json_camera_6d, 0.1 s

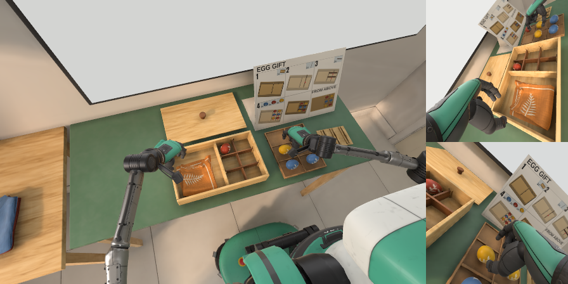R 316 8 936, -3 41 91, -30 -88 38, 32, tips 15 14 125, 15 79 126, 6 44 74, -10 40 66, -21 39 59. L -132 70 791, -1 46 89, -46 78 -41, 42, tips 15 -18 124, 24 -75 125, 7 -75 125, -10 -40 66, -21 -39 60. Base. Camera 909, 1 -46 -89
{"right": {"position": [0.316, 0.008, 0.936], "rotation": [-0.955, 0.257, -0.148, -0.295, -0.876, 0.382], "gripper": 0.032, "thumb": [0.015, 0.014, 0.125], "index": [0.015, 0.079, 0.126], "middle": [0.006, 0.044, 0.074], "ring": [-0.010, 0.040, 0.066], "little": [-0.021, 0.039, 0.059]}, "left": {"position": [-0.132, 0.070, 0.791], "rotation": [0.886, 0.417, -0.204, -0.464, 0.783, -0.415], "gripper": 0.042, "thumb": [0.015, -0.018, 0.124], "index": [0.024, -0.075, 0.125], "middle": [0.007, -0.075, 0.125], "ring": [-0.010, -0.040, 0.066], "little": [-0.021, -0.039, 0.060]}, "base": [0.000, 0.000, 0.000]}

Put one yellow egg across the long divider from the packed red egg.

{"right": {"position": [0.316, 0.021, 0.960], "rotation": [-0.958, 0.254, -0.137, -0.287, -0.877, 0.385], "gripper": 0.032, "thumb": [0.015, 0.014, 0.125], "index": [0.015, 0.080, 0.126], "middle": [0.006, 0.044, 0.073], "ring": [-0.010, 0.040, 0.066], "little": [-0.021, 0.039, 0.059]}, "left": {"position": [-0.132, 0.070, 0.791], "rotation": [0.886, 0.417, -0.204, -0.464, 0.783, -0.415], "gripper": 0.042, "thumb": [0.015, -0.018, 0.124], "index": [0.024, -0.075, 0.125], "middle": [0.007, -0.075, 0.125], "ring": [-0.010, -0.040, 0.066], "little": [-0.021, -0.039, 0.060]}, "base": [0.000, 0.000, 0.000]}
